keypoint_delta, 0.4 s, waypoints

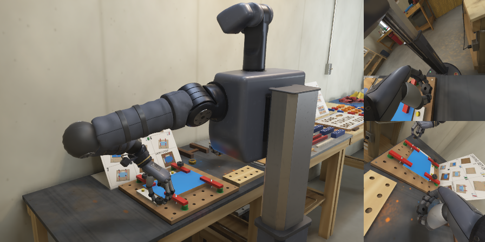R 191 556 1454, 0 100 1, -86 0 -51, 26, tips 15 27 124, 23 68 125, 6 68 125, -10 42 56, -22 42 51. L -80 562 993, 0 100 0, -97 0 23, 25, tips 15 -27 124, 24 -68 125, 6 -67 125, -10 -42 56, -22 -41 51. Base. Camera 628, 0 26 96, 100 0 0

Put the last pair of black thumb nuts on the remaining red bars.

R473500400483500499519500500t501511497i499494499m500494498r500501499l501499501 L526494537513499492487499511t501488496i499507498m500507498r500500500l501501501 B500500500
